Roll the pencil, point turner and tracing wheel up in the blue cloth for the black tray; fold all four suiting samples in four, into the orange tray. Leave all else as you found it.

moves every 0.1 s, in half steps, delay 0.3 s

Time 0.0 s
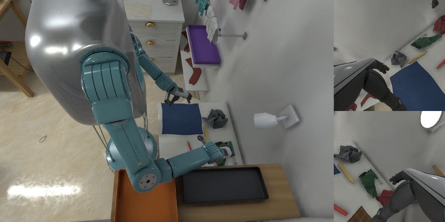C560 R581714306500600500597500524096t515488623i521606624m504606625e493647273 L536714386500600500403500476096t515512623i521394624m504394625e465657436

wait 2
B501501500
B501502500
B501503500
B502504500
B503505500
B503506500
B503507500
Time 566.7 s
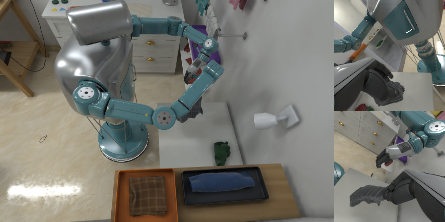C560 R559684384493597475527526593000t516543624i520552626m504542623e509657329 L549696418494599492562510578031t515476624i521430626m504431625e522660489

hold
hold
hold
hold
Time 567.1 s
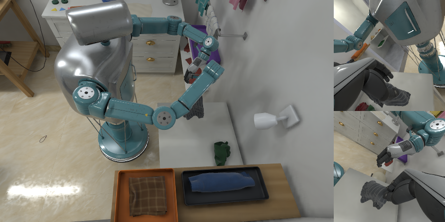C560 R559684384493597475527526593000t516543624i520552626m504542623e509657329 L549696418494599492562510578031t515476624i521430626m504431625e522660489

hold
hold
hold
hold
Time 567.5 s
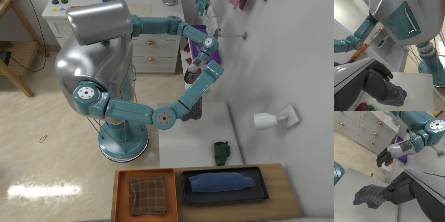C560 R559684384493597475527526593000t516543624i520552626m504542623e509657329 L549696418494599492562510578031t515476624i521430626m504431625e522660489

hold
hold
hold
hold
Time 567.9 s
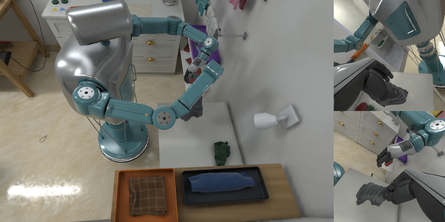C560 R559684384493597475527526593000t516543624i520552626m504542623e509657329 L549696418494599492562510578031t515476624i521430626m504431625e522660489

hold
hold
hold
hold
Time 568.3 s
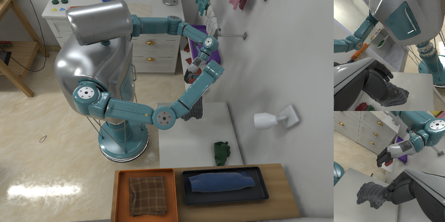C560 R559684384493597475527526593000t516543624i520552626m504542623e509657329 L549696418494599492562510578031t515476624i521430626m504431625e522660489

hold
hold
hold
hold
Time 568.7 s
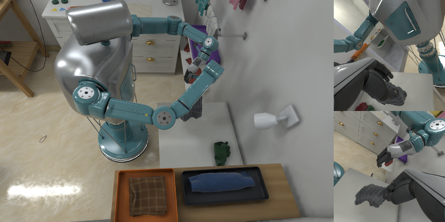C560 R559684384493597475527526593000t516543624i520552626m504542623e509657329 L549696418494599492562510578031t515476624i521430626m504431625e522660489

hold
hold
hold
hold
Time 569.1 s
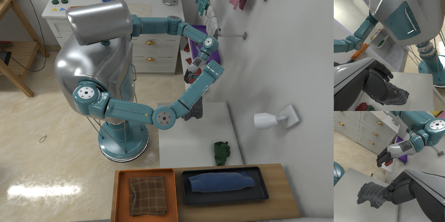C560 R559684384493597475527526593000t516543624i520552626m504542623e509657329 L549696418494599492562510578031t515476624i521430626m504431625e522660489

hold
hold
hold
hold
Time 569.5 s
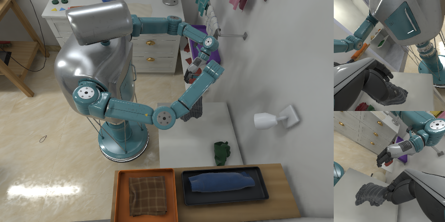C560 R559684384493597475527526593000t516543624i520552626m504542623e509657329 L549696418494599492562510578031t515476624i521430626m504431625e522660489

hold
hold
hold
hold
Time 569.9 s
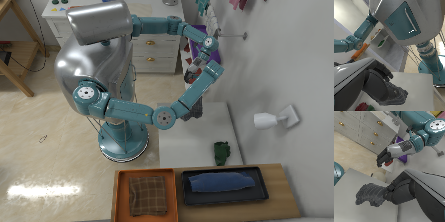C560 R559684384493597475527526593000t516543624i520552626m504542623e509657329 L549696418494599492562510578031t515476624i521430626m504431625e522660489

hold
hold
hold
hold
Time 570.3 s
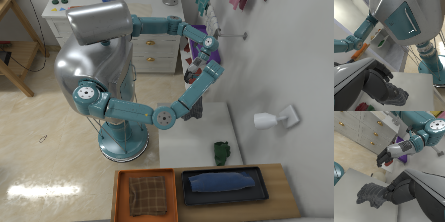C560 R559684384493597475527526593000t516543624i520552626m504542623e509657329 L549696418494599492562510578031t515476624i521430626m504431625e522660489

hold
hold
hold
hold
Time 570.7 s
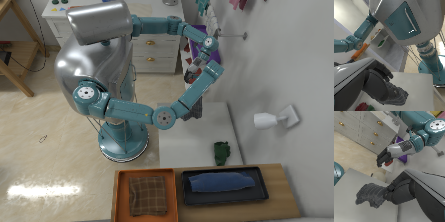C560 R559684384493597475527526593000t516543624i520552626m504542623e509657329 L549696418494599492562510578031t515476624i521430626m504431625e522660489

hold
hold
hold
hold
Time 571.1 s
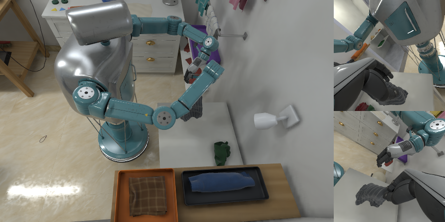C560 R559684384493597475527526593000t516543624i520552626m504542623e509657329 L549696418494599492562510578031t515476624i521430626m504431625e522660489

hold
hold
hold
hold
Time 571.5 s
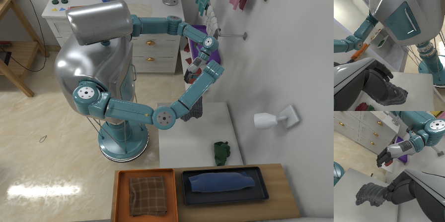C560 R559684384493597475527526593000t516543624i520552626m504542623e509657329 L549696418494599492562510578031t515476624i521430626m504431625e522660489

hold
R496500500504492500500e498500490 L502506505499488507500
R490498502509484500500 L506514513498478516500
R489498500511480500500 L507518516497472519500e486510524
R489498500511478500500 L507518516495472519500e488506523
R487500501511478500500 L507518516496472521500e488512518
R488500503509478500500 L507518516498474521500
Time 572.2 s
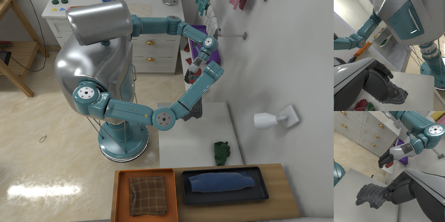C560 R557683384495597478520522595000t516543624i520552626m504542623e509657327 L549698419487599490553515584031t515476624i521430626m504431625e521661492

R490498502510478502500 L507518516497474519500
R489498500510478502500 L507518516497472519500
R489500500511478500500 L508518518498472521500
R489500500511478500500e498500490 L507518516498474521500
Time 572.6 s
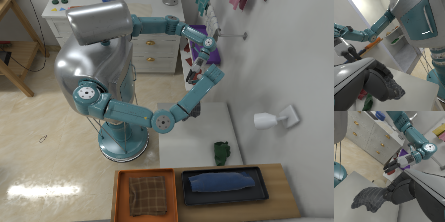C560 R555683385498599485504515599000t516543624i520552626m504542623e508659326 L550701422476596484532523592031t515476624i521430626m504431625e518664495

R489498500511478500500e499492487 L507518516497474519500
R489498500511480500500e500496491 L507518516497472519500
R490500502509478500500 L507518516497472519500
R490500502510478502500 L506518515497472519500
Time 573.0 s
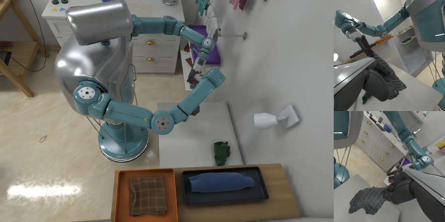C560 R553683385500600493488507599000t516543624i520552626m504542623e508659325 L551705426466591477510528596031t515476624i521430626m504431625e515667499

R490498502510480502500e500496500 L507520510497474519500
R489500500508482503500e501490497 L506522504497476519500
R491500500506482504500e501490502 L506524499497474519500
R491500500507482506500 L506524499497474519500
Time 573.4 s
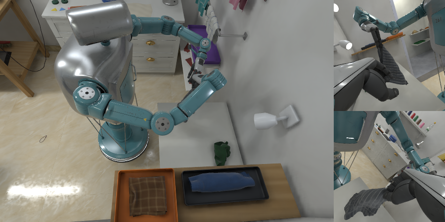C560 R551683386500600500473500596000t516543624i520552626m504542623e508660325 L553708429459585467486530594031t515476624i521430626m504431625e511670503

R492498501507482506500e501494508 L507524501497474519500
R492500501507482506500e502486504 L506522499497474519500
R491500500506482504500 L506522499499476518500
R491500500508482503500 L504524500499476518500
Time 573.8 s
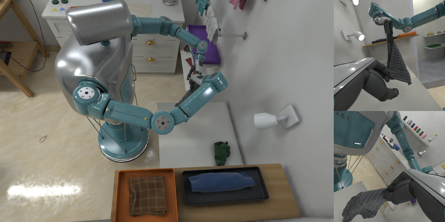C560 R549683386496600505460494592000t516543624i520552626m504542623e509658326 L554713428455578458465528589031t515476624i521430626m504431625e508673505

R492498501509482505500e501490508 L504524500497474519500
R492500501507484506500e501488508 L504524500497474519500
R491498500506482504500e503492512 L506522499496474517500
R491500500506482504500e501494513 L505522498496474517500
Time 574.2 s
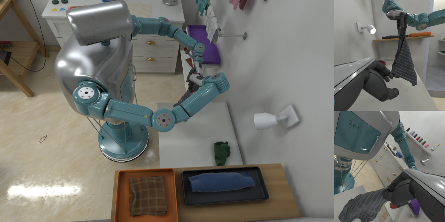C560 R547683387493599510449488585000t516543624i520552626m504542623e509656327 L555718428453571448446523581031t515476624i521430626m504431625e505675507

R492500501506482504500e501488513 L504524500499474518500
R492500501507482506500e500488515 L504522500499476518500
R492500501507482506500e502490519 L504524498497476519500
R492500501506482504500e500490515 L504524498497476519500
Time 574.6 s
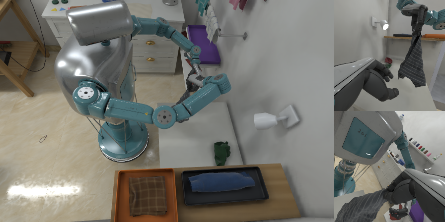C560 R545682387488598514439482577000t516543624i520552626m504542623e510654329 L556722427455564438429516568031t515476624i521430626m504431625e503677509

R494500501505486502500e504490514 L502518499498478516500
R496500502503490503500 L502510499499482512500
R496500502501494502500 L502508499500484509500
R496500502501494502500 L502508499500486509500
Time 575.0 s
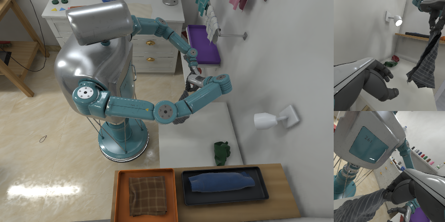C560 R543682387483597517430476567000t516543624i520552626m504542623e510652333 L557727427459556428415505553031t515476624i521430626m504431625e500678510

hold
L500502500499498503500
L500500500
hold
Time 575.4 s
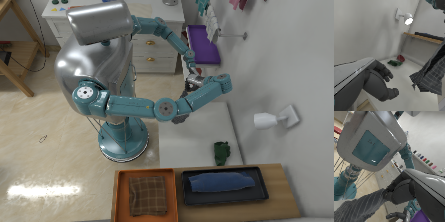C560 R542682387481597517428474564000t516543624i520552626m504542623e510652335 L558728426462554424411500545031t515476624i521430626m504431625e499678511

hold
hold
hold
L501500497
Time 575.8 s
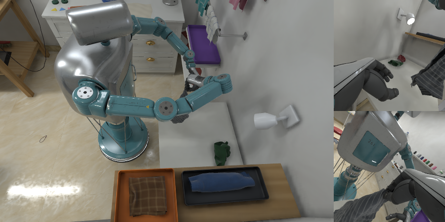C560 R542682387481597517428474564000t516543624i520552626m504542623e510652335 L558728426462553424411500545031t515476624i521430626m504431625e499678511

hold
L500500500
hold
hold
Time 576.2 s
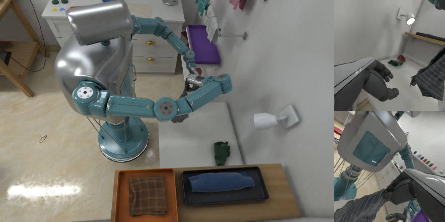C560 R542682387481597517428474564000t516543624i520552626m504542623e510652335 L558728426462553424411500545031t515476624i521430626m504431625e499679511

hold
hold
hold
hold
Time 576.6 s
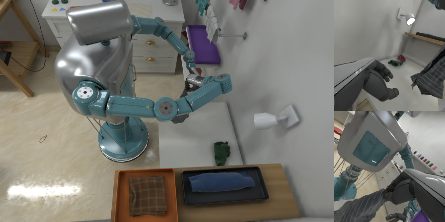C560 R542682387481597517428474564000t516543624i520552626m504542623e510652335 L558728426462553424411500545031t515476624i521430626m504431625e499679511

hold
hold
hold
hold
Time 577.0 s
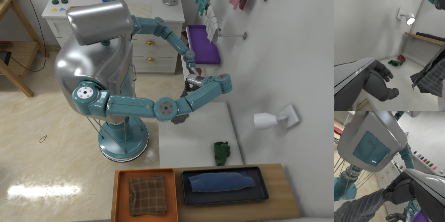C560 R542682387481597517428474564000t516543624i520552626m504542623e510652335 L558728426462553424411500545031t515476624i521430626m504431625e499679511

hold
hold
hold
hold
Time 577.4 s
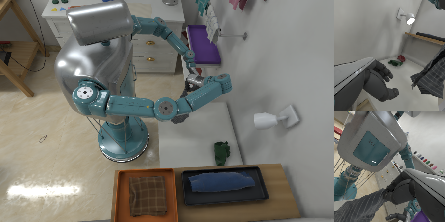C560 R542682387481597517428474564000t516543624i520552626m504542623e510652335 L558728426462553424411500545031t515476624i521430626m504431625e499679511

hold
hold
hold
hold
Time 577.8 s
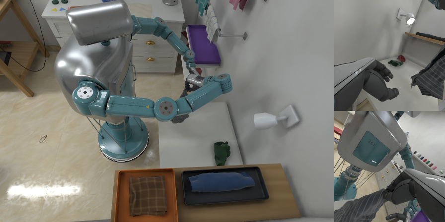C560 R542682387481597517428474564000t516543624i520552626m504542623e510652335 L558728426462553424411500545031t515476624i521430626m504431625e499679511

hold
hold
hold
hold
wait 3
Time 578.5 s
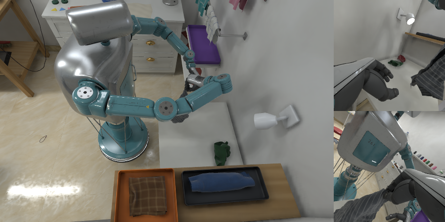C560 R542682387481597517428474564000t516543624i520552626m504542623e510652335 L558728426462553424411500545031t515476624i521430626m504431625e499679511

hold
hold
hold
hold
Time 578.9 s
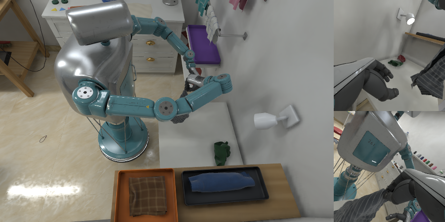C560 R542682387481597517428474564000t516543624i520552626m504542623e510652335 L558728426462553424411500545031t515476624i521430626m504431625e499679511

hold
hold
hold
hold
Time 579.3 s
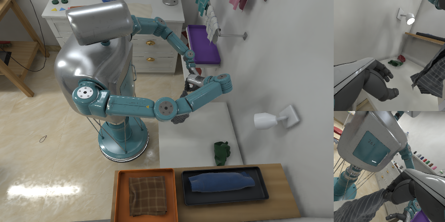C560 R542682387481597517428474564000t516543624i520552626m504542623e510652335 L558728426462553424411500545031t515476624i521430626m504431625e499679511

R500500500498490495500
R500500500495482489500
R503498501494480485500e500472515
R502498499494480485500
R502500499492480486500e499470513
